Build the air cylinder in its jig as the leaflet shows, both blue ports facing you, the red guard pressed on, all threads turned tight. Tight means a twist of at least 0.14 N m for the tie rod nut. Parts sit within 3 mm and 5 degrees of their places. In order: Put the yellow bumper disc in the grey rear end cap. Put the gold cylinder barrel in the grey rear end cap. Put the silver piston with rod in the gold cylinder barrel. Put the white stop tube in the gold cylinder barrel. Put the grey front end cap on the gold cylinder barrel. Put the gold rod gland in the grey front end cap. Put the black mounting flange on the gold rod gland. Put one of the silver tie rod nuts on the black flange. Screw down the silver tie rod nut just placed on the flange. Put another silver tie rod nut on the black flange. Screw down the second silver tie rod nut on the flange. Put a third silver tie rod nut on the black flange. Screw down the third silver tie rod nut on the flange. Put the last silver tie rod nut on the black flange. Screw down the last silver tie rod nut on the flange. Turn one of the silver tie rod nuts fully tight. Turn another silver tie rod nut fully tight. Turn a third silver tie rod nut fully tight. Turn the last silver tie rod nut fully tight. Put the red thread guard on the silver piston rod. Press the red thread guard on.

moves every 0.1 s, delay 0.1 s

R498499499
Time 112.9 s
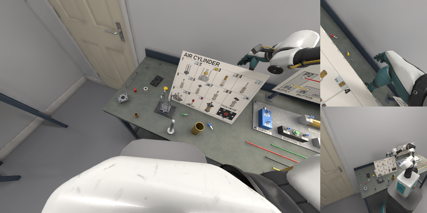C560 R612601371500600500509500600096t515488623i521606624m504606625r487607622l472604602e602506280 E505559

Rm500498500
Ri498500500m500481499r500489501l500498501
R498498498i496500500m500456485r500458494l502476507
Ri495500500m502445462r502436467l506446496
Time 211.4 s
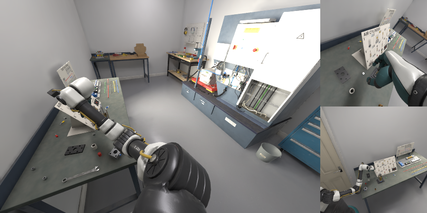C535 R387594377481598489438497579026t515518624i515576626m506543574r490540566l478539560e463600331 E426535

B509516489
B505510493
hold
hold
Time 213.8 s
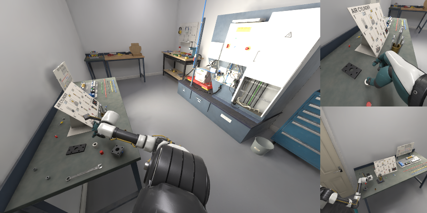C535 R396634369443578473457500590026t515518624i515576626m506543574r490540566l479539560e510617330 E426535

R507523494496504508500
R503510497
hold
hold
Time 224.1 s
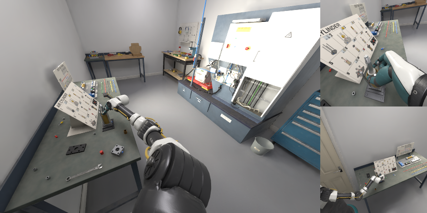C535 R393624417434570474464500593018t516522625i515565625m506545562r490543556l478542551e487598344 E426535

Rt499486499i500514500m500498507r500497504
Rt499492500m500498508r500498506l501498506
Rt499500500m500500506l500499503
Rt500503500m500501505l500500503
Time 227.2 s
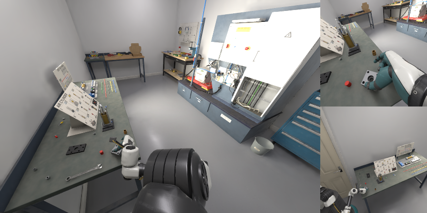C535 R439642355428566523530500595049t515503624i515590625m506544574r490540566l478539559e543623302 E426535

R504499493
hold
hold
R498500499
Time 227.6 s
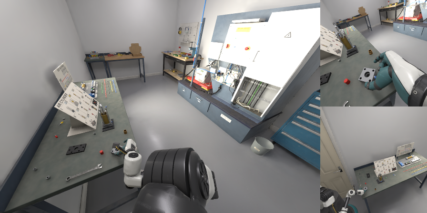C535 R441642353427564525532499595049t515503624i515590625m506544574r490540566l478539559e544624299 E426535

hold
hold
hold
hold
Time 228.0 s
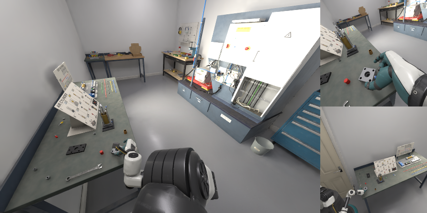C535 R441642352427564525532500595049t515503624i515590625m506544574r490540566l478539559e544624299 E426535

hold
R498500500
R497500500
hold
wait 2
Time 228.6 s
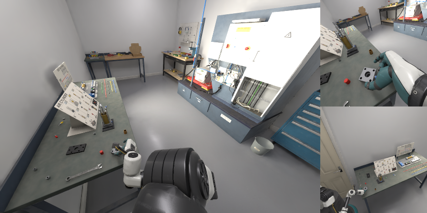C535 R440642353427564525532500595049t515503624i515590625m506544574r490540566l478539559e544624299 E426535

R497502500500501500500
R494506501
R491512502
R488516503499500499500
R488518503
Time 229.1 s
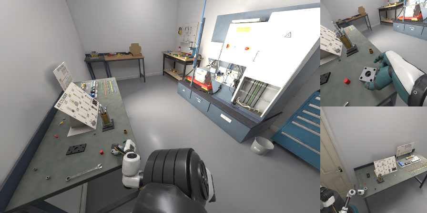C535 R438646354428564525533500594049t515503624i515590625m506544574r490540566l478539559e540627296 E426535

R488517503
R491514502
R494509501
R497504500
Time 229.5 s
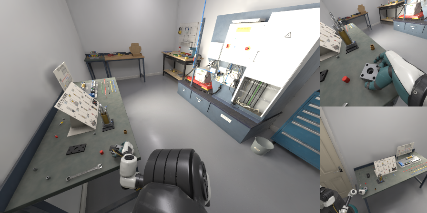C535 R435652355428565525533500594049t515503624i515590625m506544574r490540566l478539559e536629294 E426535

hold
hold
Rt500506500i500495500
hold
Rt500506500i500495500
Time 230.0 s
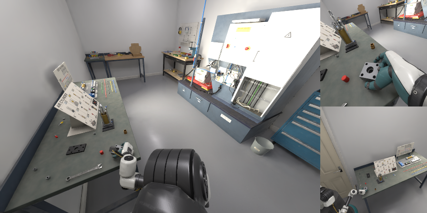C535 R434654355428565525533500594047t515504624i515589625m506544574r490540566l478539559e535629294 E426535

Rt500505500i500495500
Rt500505500i500495500
Ri500495500
Rt500499500i500495500
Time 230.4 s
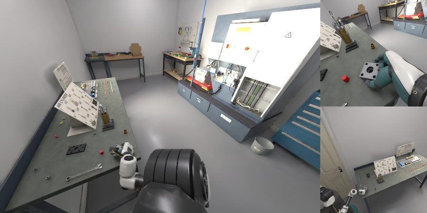C535 R434654355428565525533500594037t515510624i515581626m506544574r490540566l478539559e536629294 E426535

Rt500504500
Rt501513499i501488499m500500497r500500497l501501498
Rt501522497i502481497
Rt502523497i502480497m500500497r500500497l501500497
Rt502524497i502478496m500500497r500500497l500500498
Ri502477496m500500497r500500497l500500498
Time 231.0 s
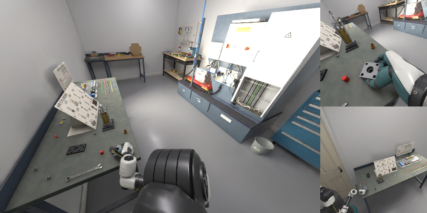C535 R434654355428565525533500594034t515513624i515580625m506544570r490540563l479539556e536629294 E426535

Rt501523496m500500497r500500497l500500498
Rm501500497r500500497l501501498
hold
R499496499m500500497r500501497l500501498
R499490499
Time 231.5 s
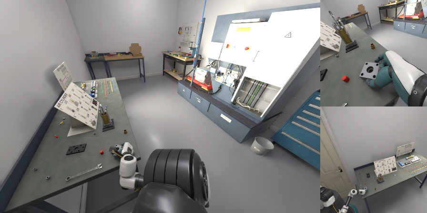C535 R434654355428565525533500594034t515513624i515580625m507544566r490540559l479541554e536629294 E426535

R496480502500499500500m500500497l500500498
R492469508500496499500
R484463517500492496500t503523496m500501498r499501499l500501499
R476464526499487494500
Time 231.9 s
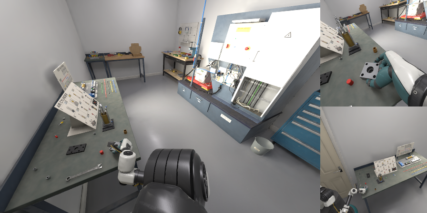C535 R432645357428565522529500596034t514513624i515580625m507544563r490541557l479541552e535628299 E426535

R470465532499484493500
R467466535499483493500r500502499
R467466535500484494500
R468465534500485495500
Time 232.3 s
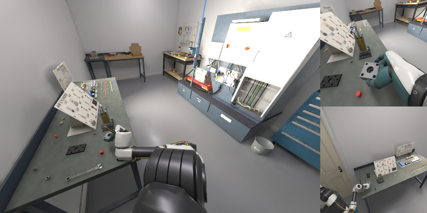C535 R419631371431573504506500600034t515513624i515580625m506545562r490543556l478542551e529611332 E426535

R469463533500485497500
R470463533499486498500
R470462534499487500500
R471461533499488501500
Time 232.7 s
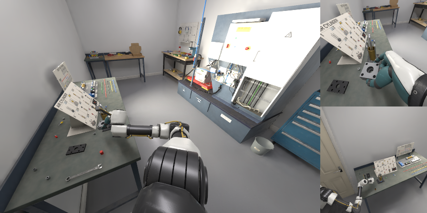C535 R407617384435575490486501599034t515513624i515580625m506545562r490543556l478542551e520597346 E426535

R472461532498489503500
R473461533497490504500
R475463534497491505500
R478465538498491506500
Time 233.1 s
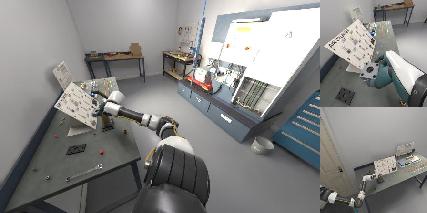C535 R397603398434571477471504596034t515513624i515580625m506545562r490543556l478542551e504595348 E426535

R484472540499492506500
R492481541500494506500
R500492534501497505500
R505500523
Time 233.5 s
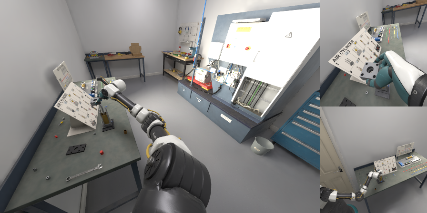C535 R392595413431566470462502593034t515513624i515580625m506545562r490543556l478542551e490589349 E426535

R506503511501501502500
R504500503
hold
hold
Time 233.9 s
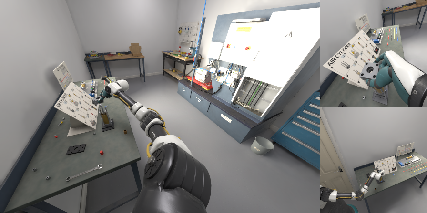C535 R393596417429565471463501593034t515513624i515580625m506545562r490543556l478542551e490589350 E426535

hold
hold
R501498498
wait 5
R502496497
R503496497
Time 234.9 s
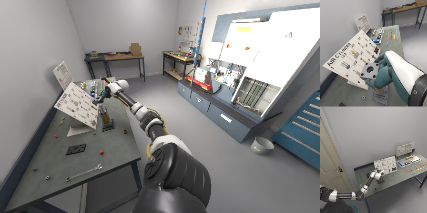C535 R393596417429565471463501593034t515513624i515580625m506545562r490543556l478542551e490589350 E426535

R503496497
hold
hold
R501498498
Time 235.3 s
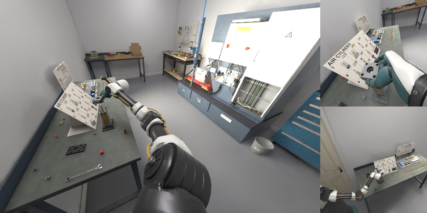C535 R394596416429565471463501593034t515513624i515580625m506545562r490543556l478542551e491589350 E426535

R501502498500499501500
R501506499499499502500
R501510499499499502500
R501511498
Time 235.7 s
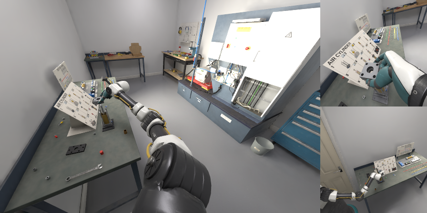C535 R394598417429563470462501592034t515513624i515580625m506545562r490543556l478542551e491589350 E426535

R501512497
R501512498500500501500
R502513498
R502514498
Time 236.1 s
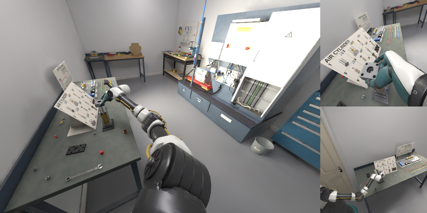C535 R394604416428562469462501592034t515513624i515580625m506545562r490543556l478542551e492592349 E426535

R502513498
R502513497
R502510497
R502509497
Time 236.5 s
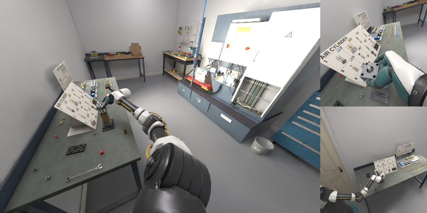C535 R394610416428562470462501592034t515513624i515580625m506545562r490543556l478542551e493593348 E426535

R501510498
R501514498
R501517498t504523496
R501519498
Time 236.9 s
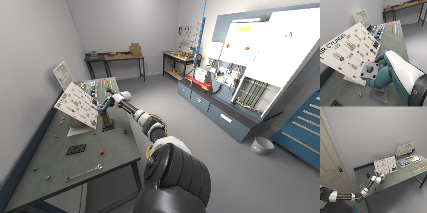C535 R394616416428562469462501592034t515513624i515580625m506545562r490543556l478542551e493595347 E426535

R501516498
R501513498
R501508498
R501505498
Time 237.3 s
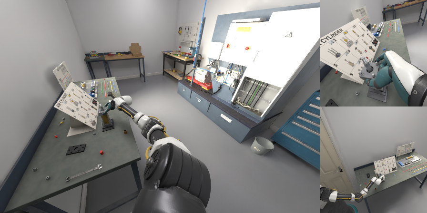C535 R394623416428562470462501592034t517513624i515580625m506545562r490543556l478542551e491597345 E426535

R501501498
Rt500523496
hold
hold
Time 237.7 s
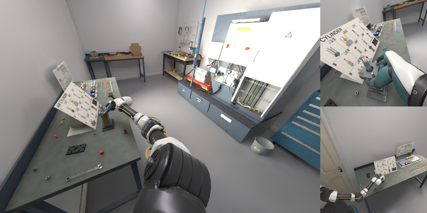C535 R394624416428562470462501592034t517513624i515580625m506545562r490543556l478542551e491597346 E426535

R501497499
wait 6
Rt499523496
R501498498t499516498i501484498
Rt500505500i501495500
Rt500499500i500501500
Rt500497500i500503500
Rt500495500i500505500m500500501
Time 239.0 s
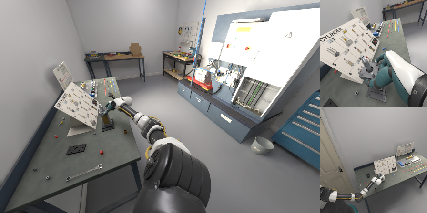C535 R394624416428562470462501592037t517511625i515582626m506545562r490543556l478542551e491597346 E426535

Rt499493500i500508500m500499505r500500503l500500503
Rt499495500i500505500m500498507r500499504l501498505
Rt499498500m500498508r500497507l500499503
Rm500500506r500498504l501498505
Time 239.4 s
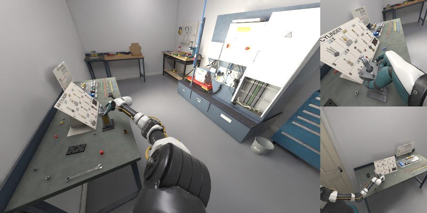C535 R394624416428562470462501592046t516505625i515588626m506543569r490542560l478540555e491597346 E426535

Rm500501504
Rm500501503r500500502
Rr500500502l500500502
Rr500500502
Rr500500502
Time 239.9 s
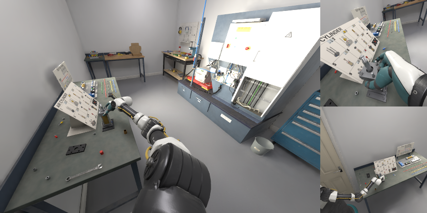C535 R394624416428562470462501592046t515505625i515588626m506544574r490541564l479539559e491597346 E426535

R504496499
R508494501r500499501
R518489505
R529482510
R536476513
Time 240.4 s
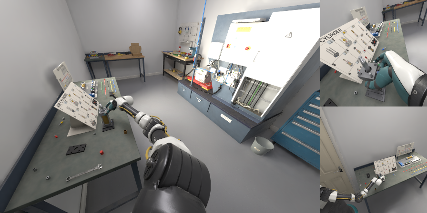C535 R399622418428562470462501592046t515505625i515588626m506544574r490540566l478539560e498594348 E426535

R538473513
R532477510
R523483506
R512490502
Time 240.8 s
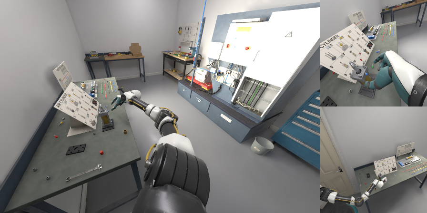C535 R412613423428562470462501592046t515505625i515588626m506544574r490540566l478539560e510584353 E426535

R504495500
hold
hold
hold
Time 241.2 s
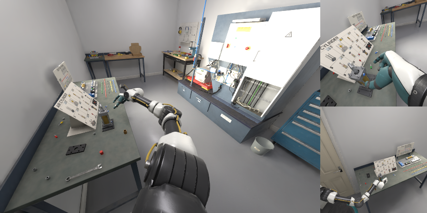C535 R414612424428562470462501592046t515505625i515588626m506544574r490540566l478539560e511583354 E426535

hold
Rt500498500i501503500m500500505
Rt500493500i504509500m499505524
Rt500487500i506514500m498528544
Rt500485499i507514499m498551544
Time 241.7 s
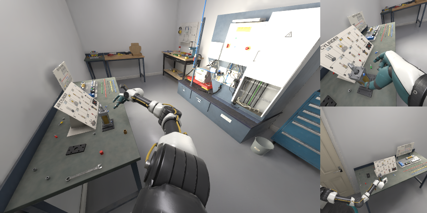C535 R414612424428562470462501592054t515501625i517595626m507545590r490540566l478539560e511583354 E426535

Rm499549526
Ri503503499m503537507
Rm502519500
hold
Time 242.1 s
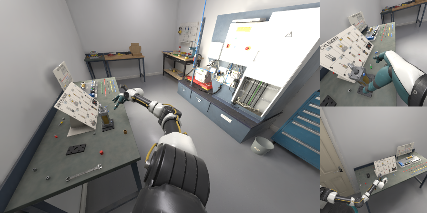C535 R414612424428562470462501592096t515488623i523603625m506603626r490540566l478539560e511583354 E426535

hold
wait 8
R502499497501500497500t500508501i500497500m500495499
R503500495502501495500t500516501i500489500m500488499
R504504491504502490500t500515501
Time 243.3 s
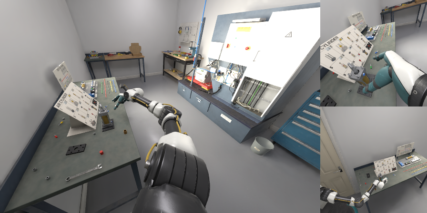C535 R414612424429564470462501592094t515493624i523599626m506603625r490540566l478539560e512583354 E426535

R505507488506502486500t500512500m501487500
R507509486507503483500t500513500i500493499m501487501
R509511484507504482500t500514500i500489500m500487501
R510515481507504481500t500513500i500488500m500488500
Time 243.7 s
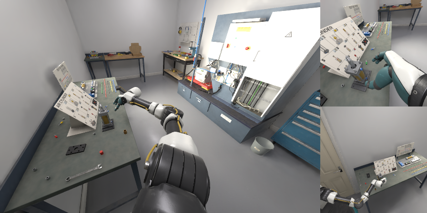C535 R417616420442579478465501594062t515510624i523588625m507587625r490540566l478539560e515584353 E426535

R511518479507503481500t500509500i500488500m500488500
R513522475507503481500t500502500i500490500m500495500
R515526471506504481500t500502500i500495500m500495500
R517528469506504480500t500500499i500499500m500498500
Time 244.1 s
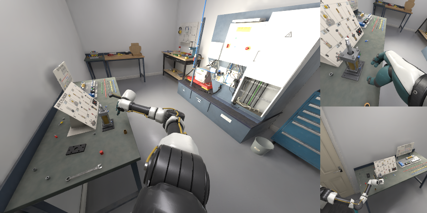C535 R422625412464593489470500596039t515520624i523574625m506575626r490540566l478539560e517589351 E426535

R518529468506503481500t500506499i500498499m500495499r500500499l500500499
R518529467505503481500t500501500i500498500m500499500r500501500l501500500
R517527468504503482500t500504499i500496499m500498499r500500499l501500499
R513520475503502486500t500500501i500500501m500499500r500500501l501500500
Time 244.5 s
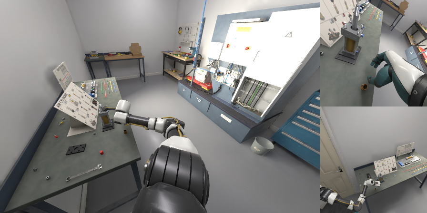C535 R429636402486599496475500597033t515523624i523572625m506571625r490540565l479539559e516598346 E426535

R509513483502501491500t500498500i500501500m500501500
R505505492l500500501
R502501496500500498500t500498500
hold
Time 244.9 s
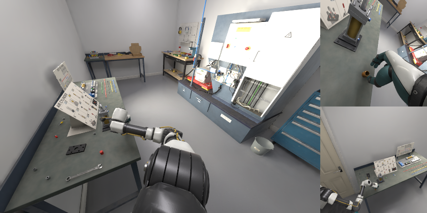C535 R434643395500600500477500597035t515522624i523572625m506572625r490540566l479539560e514607340 E426535

hold
hold
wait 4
R499499500
R499499501
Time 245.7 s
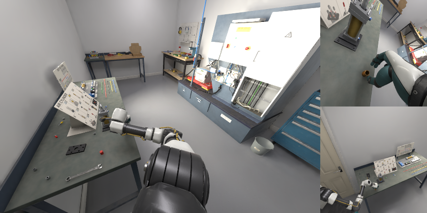C535 R434643395500600500477501597036t515521624i523572625m506572625r490540566l479539560e514607340 E426535

R499499500
hold
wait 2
R500503499
R500508499
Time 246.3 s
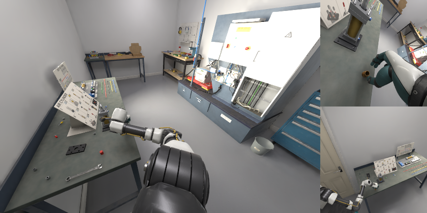C535 R434643395500600500477501597036t515521624i523572625m506572625r490540566l479539560e513607340 E426535

R501515499
R501519498501501500500
R500518498
R499512498
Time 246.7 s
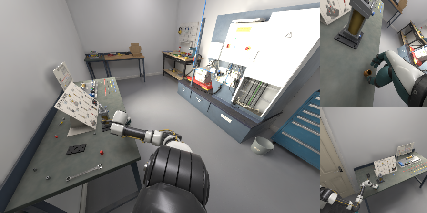C535 R434650395500600500478500597036t515521624i523572625m506572625r490540566l479539560e512612336 E426535

R500505499
R500501499
hold
hold
